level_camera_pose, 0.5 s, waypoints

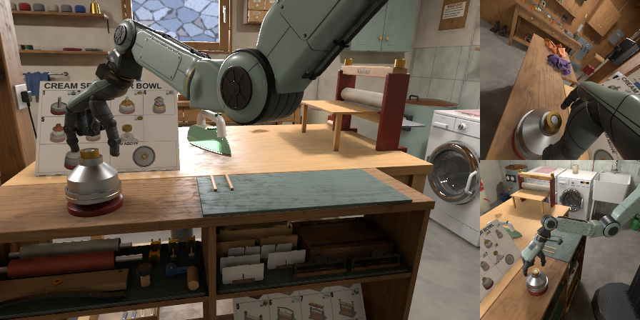R -334 197 717, 0 100 0, -96 1 29, 61, tips 19 1 148, 19 110 150, 8 53 89, -13 48 80. Camera 1199, 0 30 95, 100 -2 0
R417549429500600500404501529061t500500500i500500500m500500500r500500500

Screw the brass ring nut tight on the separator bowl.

R415549427500600500404500529045t500510500i500488500m500499500r500499500
